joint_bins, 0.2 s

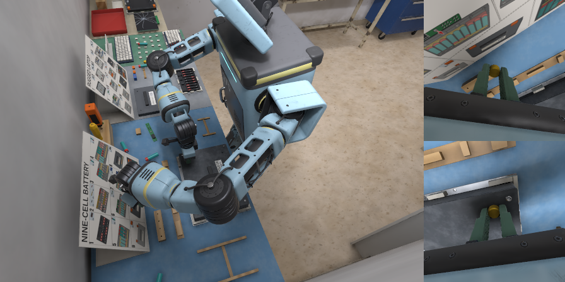R joints 87 -3 -106 96 -106 77 101, 297 89 65, -1 0 -100, 2 -100 0, 19. L joints 101 40 -112 87 91 -67 0, 506 257 103, 0 -1 -100, -73 -69 1, 19. Torso joints 502. Base. Camera 392 659 988, -20 -56 -81, -96 28 5

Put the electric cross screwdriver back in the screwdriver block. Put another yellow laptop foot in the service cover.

128 129 129 129 129 128 128 79 128 128 128 128 128 128 128 0 128 128 128 128
